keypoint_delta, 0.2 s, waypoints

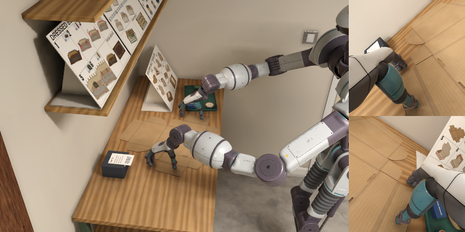R 98 1286 1867, 6 100 -1, -93 6 35, 102, tips 22 -3 154, 30 119 155, 6 120 154. L -64 1285 1432, 6 100 -3, 94 -6 -35, 102, tips 21 3 153, 30 -119 155, 6 -119 154. Base. Camera 2149, 0 57 82, 100 0 0

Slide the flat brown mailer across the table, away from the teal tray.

R499505501502498498503501498t500500500i500500500m500500501 L499504500498498501506500498t500501501i500500500m500500500 B500500500
